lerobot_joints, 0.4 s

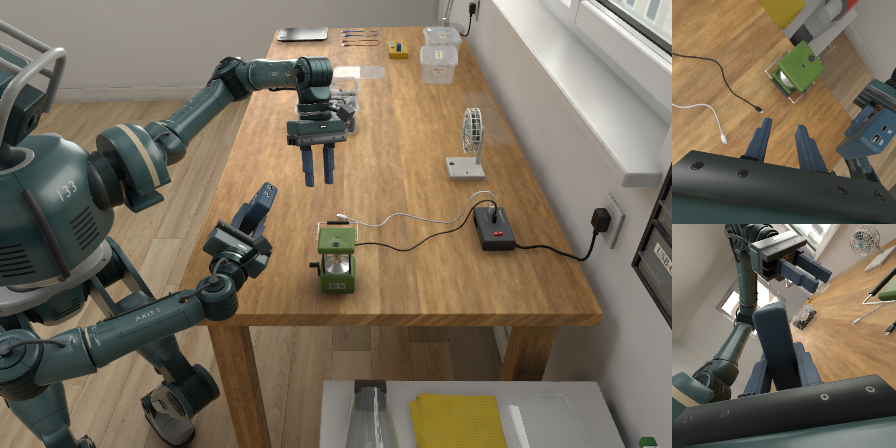R joints 76 -14 -84 62 -11 52 -55, 304 319 159, -60 79 8, 61 53 -60, 30. L joints 50 111 -31 105 -58 88 -5, 331 471 183, 29 -25 -92, -21 -96 19, 34. Torso joints 182. Camera 1038 -123 761, -60 53 -60, 69 73 -3
{"right_j1.pos": 76.3, "right_j2.pos": -14.5, "right_j3.pos": -84.5, "right_j4.pos": 62.1, "right_j5.pos": -11.0, "right_j6.pos": 51.6, "right_j7.pos": -54.9, "right_grip.pos": 27, "left_j1.pos": 50.1, "left_j2.pos": 111.0, "left_j3.pos": -31.0, "left_j4.pos": 104.9, "left_j5.pos": -57.7, "left_j6.pos": 87.9, "left_j7.pos": -5.4, "left_grip.pos": 31, "t1.pos": 181.9}

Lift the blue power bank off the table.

{"right_j1.pos": 80.0, "right_j2.pos": -15.7, "right_j3.pos": -88.2, "right_j4.pos": 64.5, "right_j5.pos": -8.5, "right_j6.pos": 36.8, "right_j7.pos": -40.9, "right_grip.pos": 0, "left_j1.pos": 40.9, "left_j2.pos": 109.3, "left_j3.pos": -35.0, "left_j4.pos": 96.0, "left_j5.pos": -68.1, "left_j6.pos": 86.8, "left_j7.pos": -2.4, "left_grip.pos": 31, "t1.pos": 182.0}
